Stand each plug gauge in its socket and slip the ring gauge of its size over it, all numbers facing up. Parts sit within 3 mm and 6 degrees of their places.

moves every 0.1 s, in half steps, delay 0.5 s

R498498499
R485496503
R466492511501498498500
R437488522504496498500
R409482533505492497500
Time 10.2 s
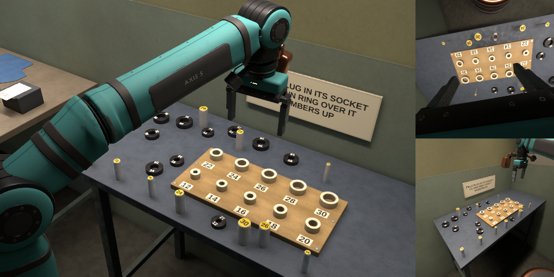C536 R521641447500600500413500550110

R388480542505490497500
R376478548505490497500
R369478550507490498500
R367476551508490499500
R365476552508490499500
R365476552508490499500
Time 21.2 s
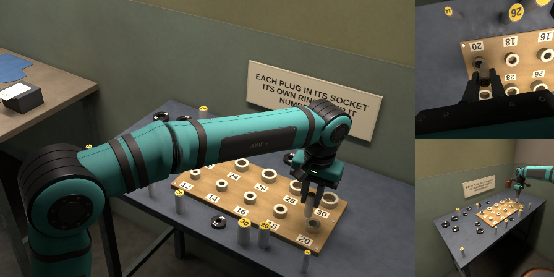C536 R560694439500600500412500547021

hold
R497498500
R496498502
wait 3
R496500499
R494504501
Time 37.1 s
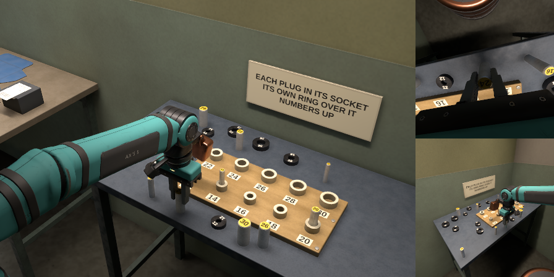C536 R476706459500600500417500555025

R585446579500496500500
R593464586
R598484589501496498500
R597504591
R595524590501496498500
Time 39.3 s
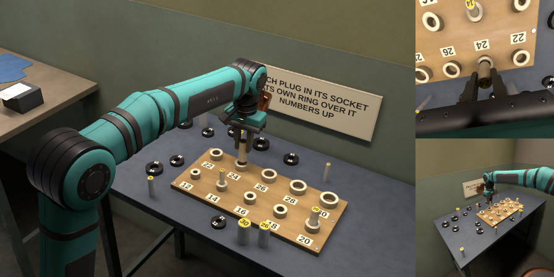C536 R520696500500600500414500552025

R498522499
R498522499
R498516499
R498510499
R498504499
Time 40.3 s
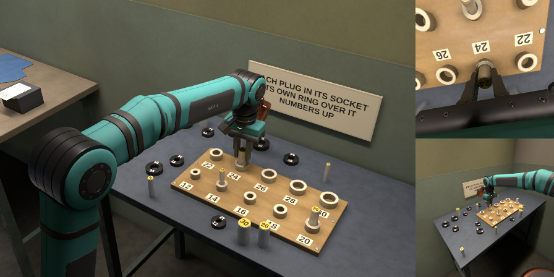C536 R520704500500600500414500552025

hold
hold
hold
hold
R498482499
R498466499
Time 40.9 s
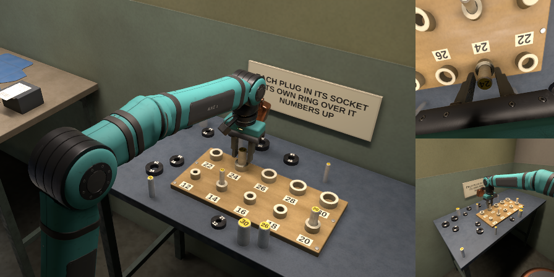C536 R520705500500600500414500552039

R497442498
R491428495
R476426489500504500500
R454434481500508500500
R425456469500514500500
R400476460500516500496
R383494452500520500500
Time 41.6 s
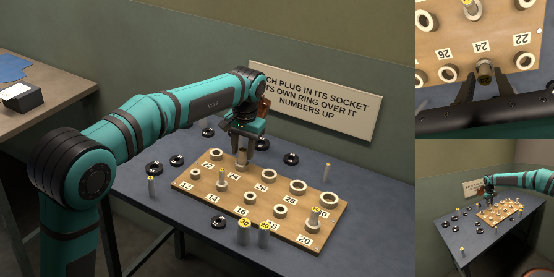C536 R520699499500600500414500552039

R375502448500522500500
R371506447502522501500
R371508447502522501500
R371508447502522501500
R371510447500524500500
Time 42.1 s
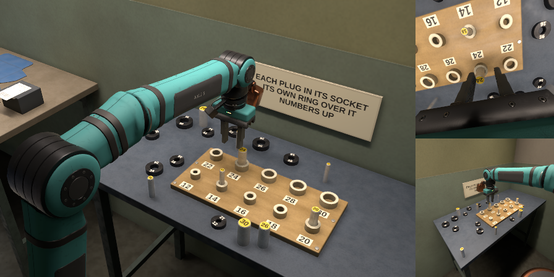C536 R507689494500600500418500558035

R372510446500522500500
R375512448500522500500
R392520453500518500500
R412526464499516502500
R443532476
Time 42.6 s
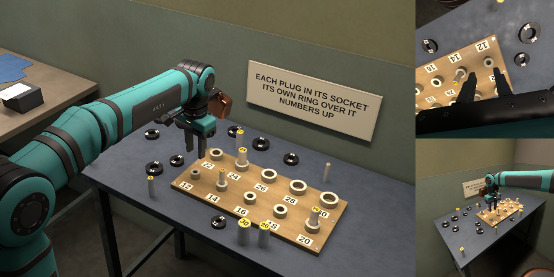C536 R481691484500600500429500570035

R465530486500506503500
R485522493
R494510495
hold
hold
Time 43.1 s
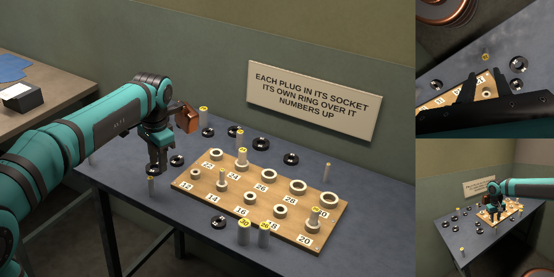C536 R458695475501600500439501580035

hold
R501512498
R501528498
R500546497
R500552497500500500495
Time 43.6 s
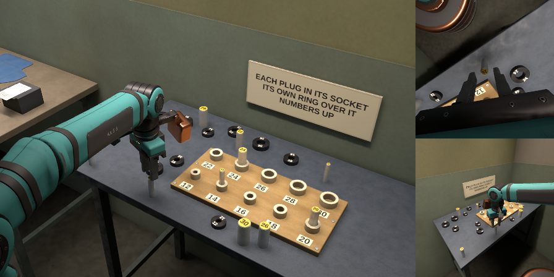C536 R455699474500600500441500581035

R500542497
R501528498501500498495
hold
hold
R498498499500500500500
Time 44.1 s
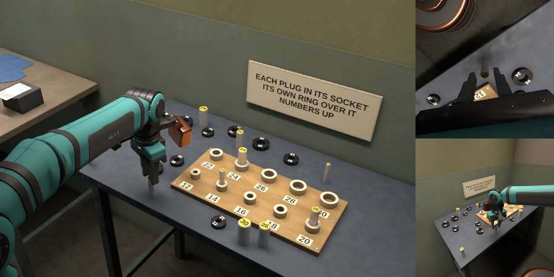C536 R455705474500600500441500581030

R498498499500500500495
hold
R498498499500500500495
hold
R500498497500500500495
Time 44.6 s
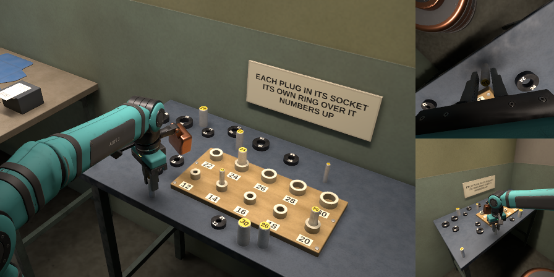C536 R456709474500600500441500581025

hold
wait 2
R501482498
R504466498
R510438497
R518418496
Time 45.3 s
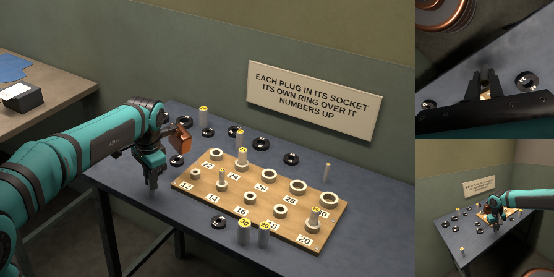C536 R455709473500600500441500580016

R533402493500498500500
R547402491500496500500
R568418487500494500500
R588440485500492500500
R608466483500492500500
R620484482498492499500
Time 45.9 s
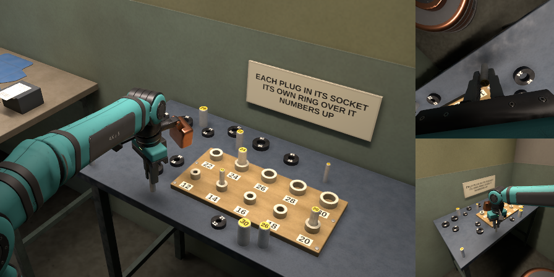C536 R457699473500600500441500581016

R627496480498490499500
R630504480500490497500
R630512480501490498500
R630518480501490498500
R630524480498490499500
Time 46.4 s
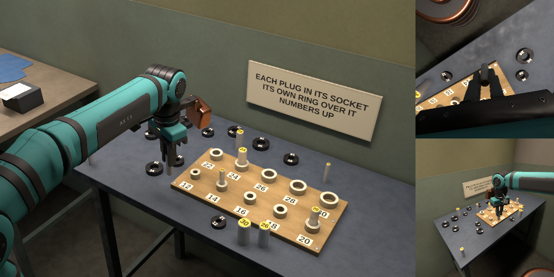C536 R474686471499600501437499578016

R627526480498490499500
R613530482498492499500
R596534484501494498500
R568532487501496498500
R543530493500496497500
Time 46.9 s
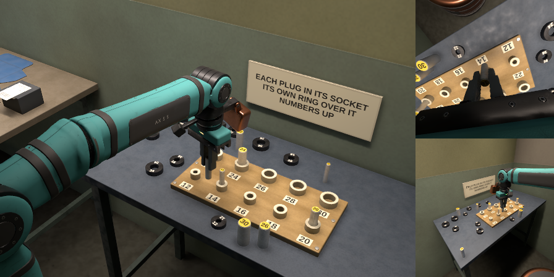C536 R501688467499600501432499573016

R521518496
hold
R501500498500500500500
hold
hold
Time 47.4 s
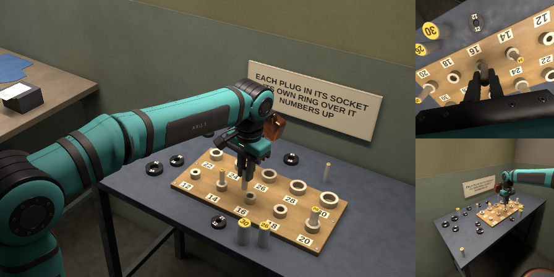C536 R522694464499600501428499570016

hold
hold
R496498499
hold
hold
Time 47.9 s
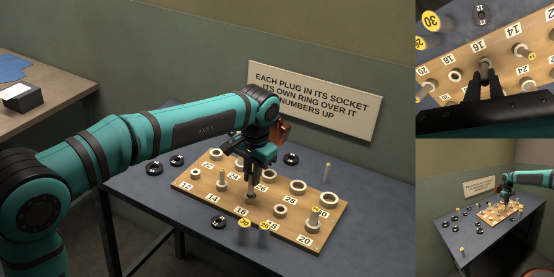C536 R523696464500600500428500569016

R497496500
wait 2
R498500499
R498506499
R498512499
R498516499
R498520499
R498522499
R498524499
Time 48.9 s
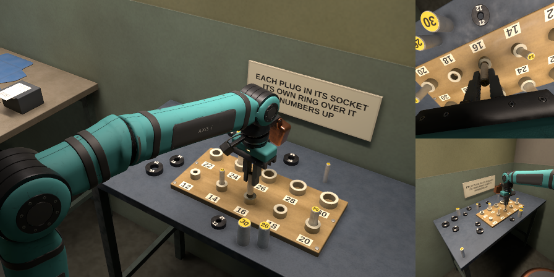C536 R523696464500600500428500569016

R497522498
R497516498
R498512499
hold
hold
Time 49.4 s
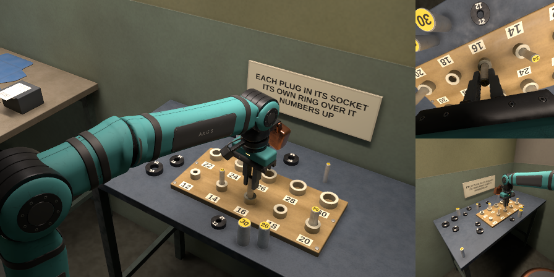C536 R523701464500600500428500569016

hold
R498502499500500500514
hold
hold
hold
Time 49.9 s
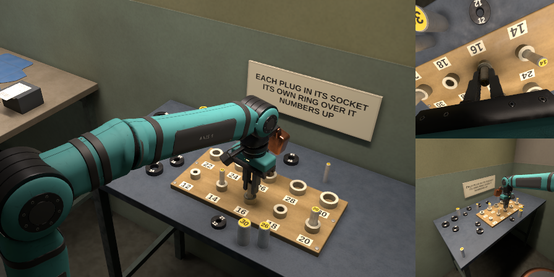C536 R523704464500600500428500569016

hold
hold
R496482499
R497464498
R498440496
R500426490500502500500
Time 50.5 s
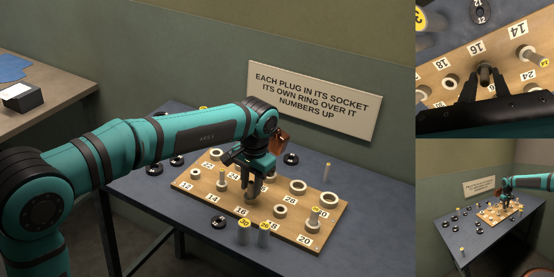C536 R523704464500600500428500569030

R503426474500510500500
R507436452500518500515
R512458423500528500500
R516480398500536500500
R520502381500544500500
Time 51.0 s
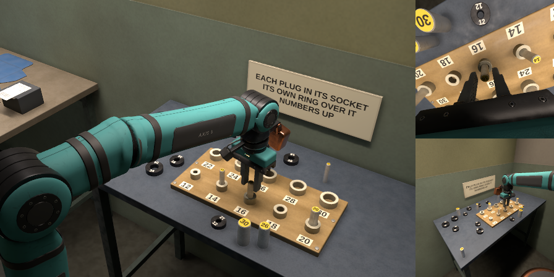C536 R523697463500600500428500569030

R521518376500546500500
R518530390498542499500
R514540407498534499500
R508542438498522499500
R505538461498512499500
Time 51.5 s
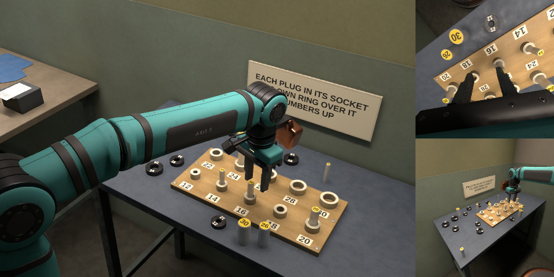C536 R526689448500600501443499582045

R501526483
hold
hold
hold
hold
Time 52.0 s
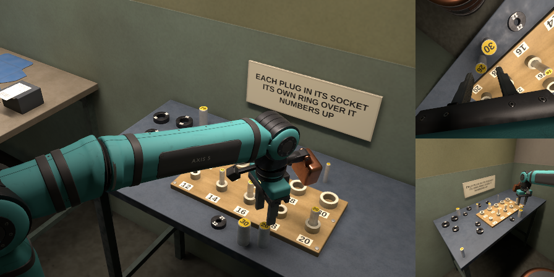C536 R529697430500600501463499593045

R498512499
R498528499
R498546499500502500500
R498550499500502500495
R496542499
R496526499500500500495
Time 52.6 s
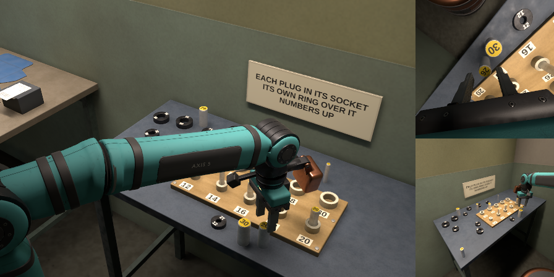C536 R529699430500600500463500593045

R497512500
R498504499
hold
R498498499500500500495
hold
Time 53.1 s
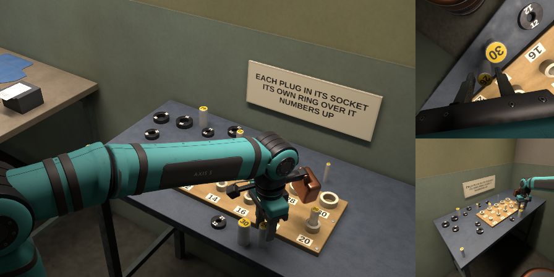C536 R529708430500600500464500593035

R498496499500500500495
hold
R498496499500500500495
hold
hold
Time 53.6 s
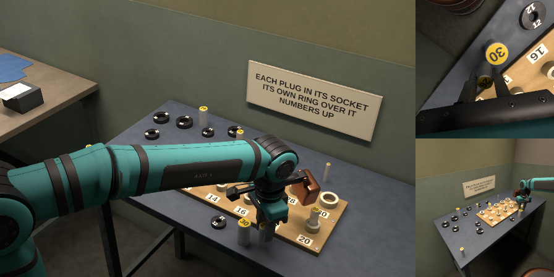C536 R529709430500600500464500593030

hold
R497482500
R498464503
R499436512
R500416520
R503400535
R506400551501502498500
R510420571
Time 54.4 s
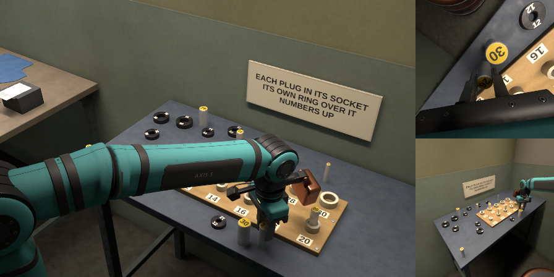C536 R529707430500600500464500593027

R514444589500504500500
R516474606500504500500
R519496619502504501500
R518510626502504501500
R519516629502504501500
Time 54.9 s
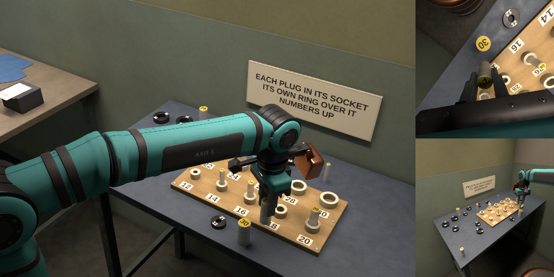C536 R530689438500600500465500594027

R519518629500506500500
R518518626
R517520615501504498500
R513524597501504498500
R509526570
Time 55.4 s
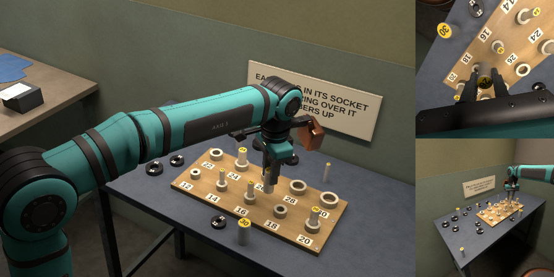C536 R534688459500600500467500594027

R504524544
R501516521
hold
hold
hold
